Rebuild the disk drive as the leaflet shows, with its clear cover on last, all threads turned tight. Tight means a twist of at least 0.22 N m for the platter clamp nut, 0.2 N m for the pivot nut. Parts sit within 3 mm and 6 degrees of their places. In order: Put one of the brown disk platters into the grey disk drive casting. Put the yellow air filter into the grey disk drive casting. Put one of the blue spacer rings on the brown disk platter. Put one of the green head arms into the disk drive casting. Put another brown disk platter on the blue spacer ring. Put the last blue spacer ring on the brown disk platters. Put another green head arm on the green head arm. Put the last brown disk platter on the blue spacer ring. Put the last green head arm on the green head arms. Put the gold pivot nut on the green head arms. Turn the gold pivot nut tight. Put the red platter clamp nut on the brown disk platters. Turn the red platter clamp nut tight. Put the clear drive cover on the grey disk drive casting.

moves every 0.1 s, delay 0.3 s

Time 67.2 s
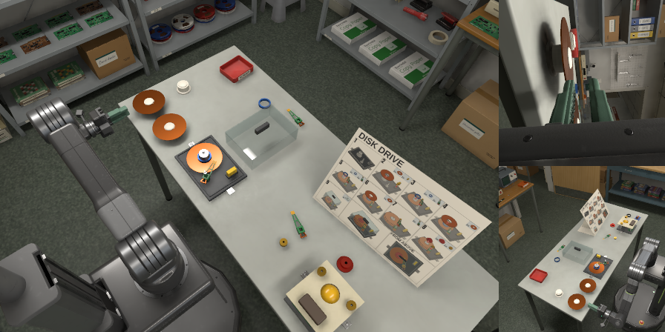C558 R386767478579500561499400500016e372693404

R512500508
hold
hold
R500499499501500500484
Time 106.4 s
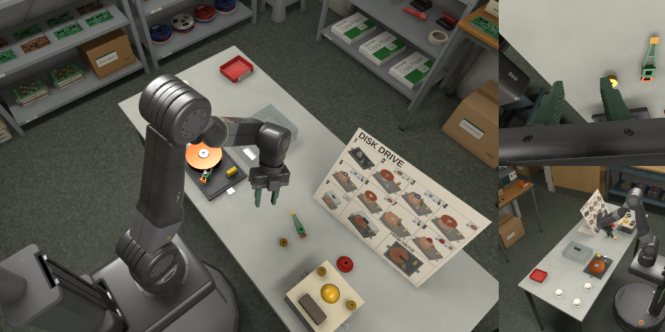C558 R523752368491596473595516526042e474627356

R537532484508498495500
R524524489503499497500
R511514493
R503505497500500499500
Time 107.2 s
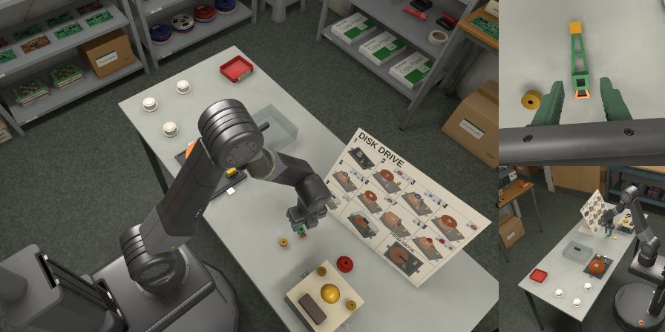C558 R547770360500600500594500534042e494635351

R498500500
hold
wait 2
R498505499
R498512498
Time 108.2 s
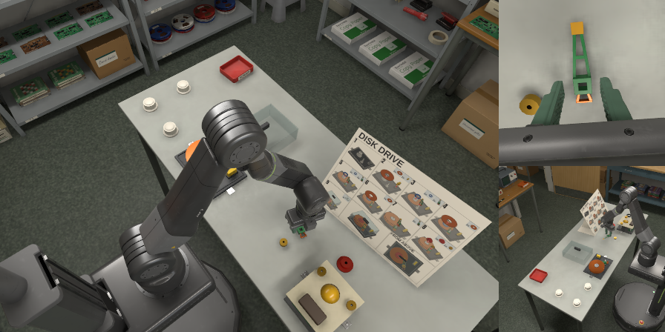C558 R547774359500600500594500534042e497638353

hold
R499499500500500500460
R499499500500500500460
R499500500500500500460
R499500500500500500470
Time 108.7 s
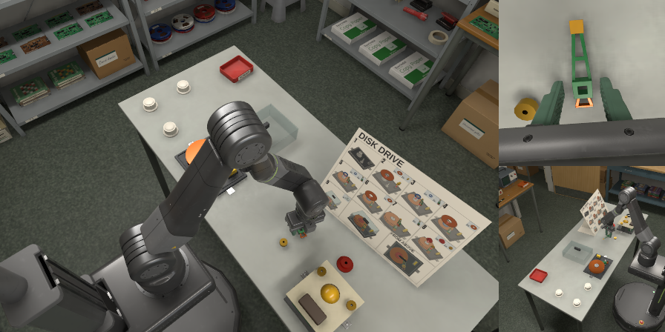C558 R547776359500600500594500534042e498639353

hold
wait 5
R498487500
R495473502
R480464507500503500500
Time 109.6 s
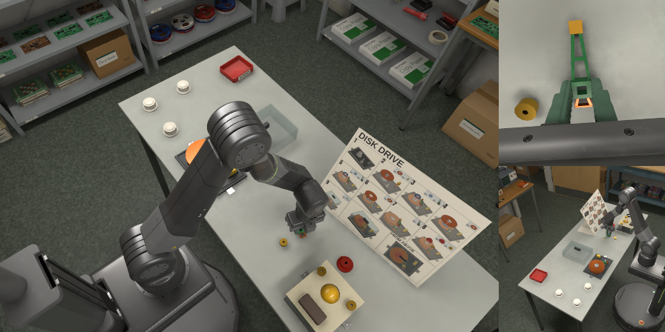C558 R547776359500600500594501534022e498639353

R464462514500506500500
R454466521500510500500
R449474524500514500500
R446480527500515500500
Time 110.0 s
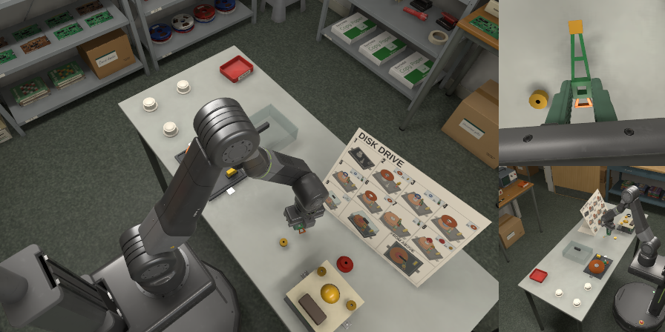C558 R541764361500600500595500531022e484629350

R445483528500516501500
R446485529500516501500
R447486531500516500500
R446489533501516500500
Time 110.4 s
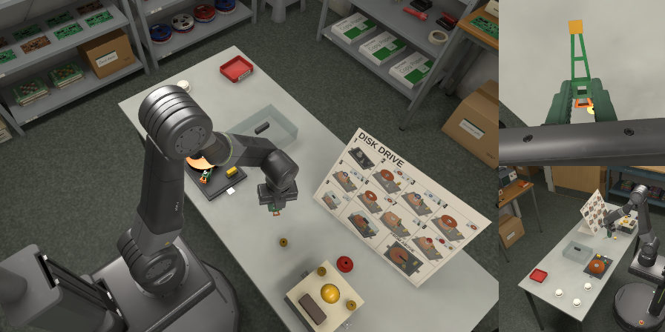C558 R519753372501600499599499511022e464621348

R447492534501516501500
R448496535501516501500
R449501535500515501500
R451509534500513501500
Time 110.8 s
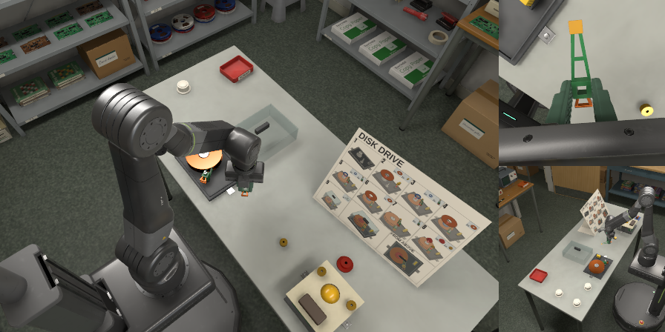C558 R495748386501600500599499486022e450618345

R456516531501510501500
R468518522501506501500
R480515513
R491509506
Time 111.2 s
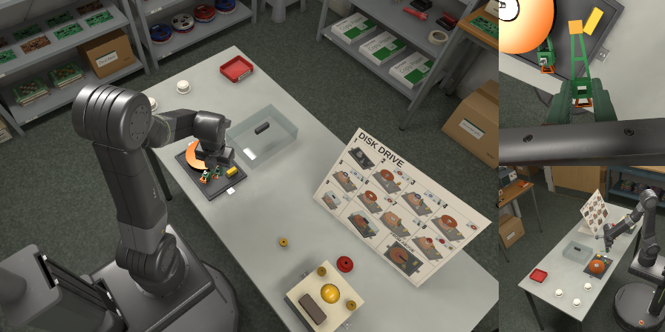C558 R473750401501600499594499466022e444619352

hold
hold
hold
hold
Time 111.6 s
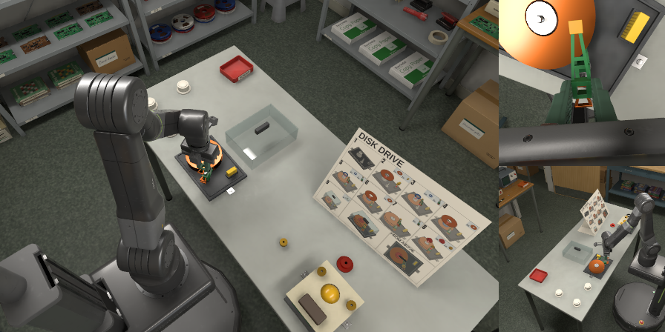C558 R466755406500600500593500463022e443621357

hold
hold
R501500499
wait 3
R501506499
R501513499
R501515499
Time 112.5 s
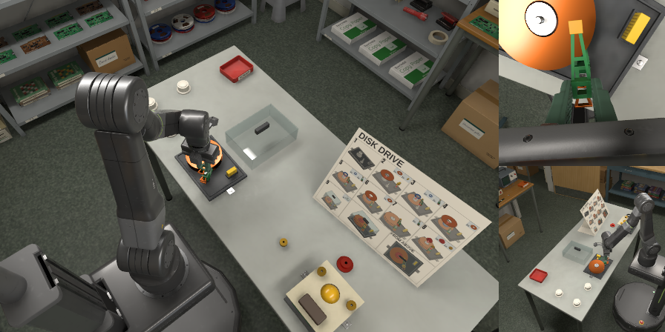C558 R466755406500600500593500463022e443621357

R501514499
R500513499
R500511499
R500506499
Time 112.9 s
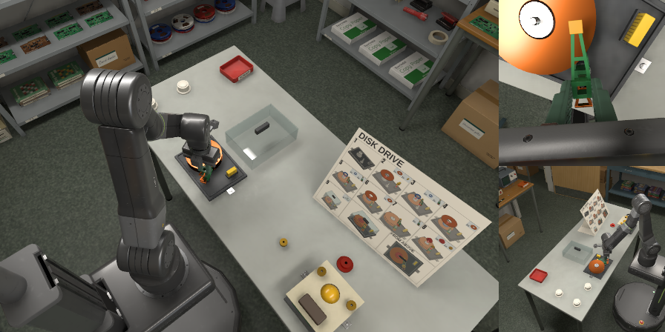C558 R466760406500600500593500463022e444623363

R500502499
hold
hold
R500500499500501500510
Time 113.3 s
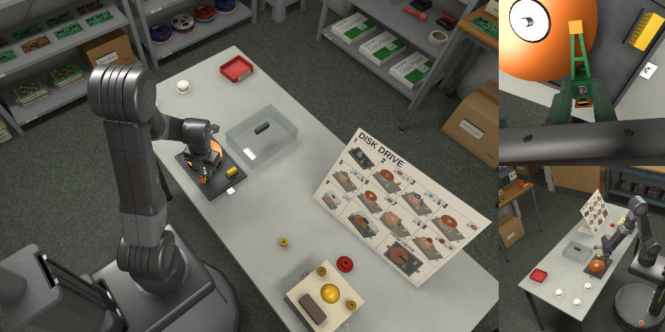C558 R466764406500600500593500463022e445625367

R500500499500501500509
hold
hold
hold
hold
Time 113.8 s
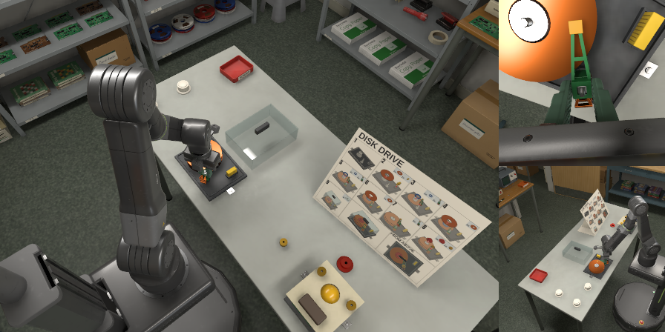C558 R466764405500600500592500462032e445625367

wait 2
R500488499500500500517
R502475498500499500500
R510466489500497500500
R520464479500494500500
R532470469500490500500
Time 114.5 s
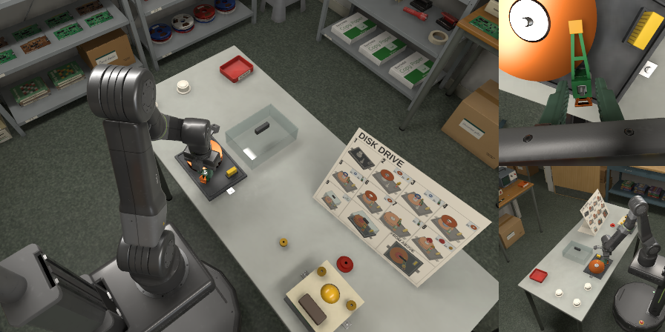C558 R466761406500600500593500462031e444622361

R540480462500486500500
R544492459500484500500
R546501459500484500500
R546509460499484499500
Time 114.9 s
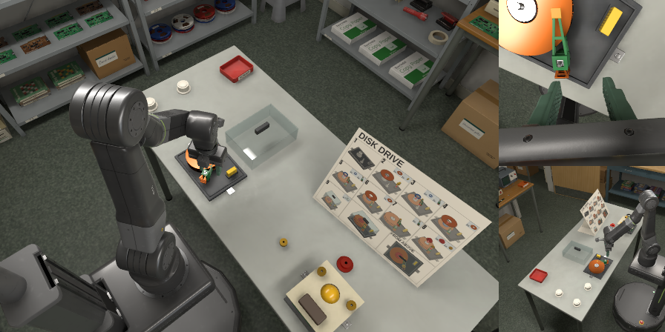C558 R477747395500600500596500474048e445618343

R546515461499484499500
R545520461499484499500
R545524462500484499500
R544526463500484499500
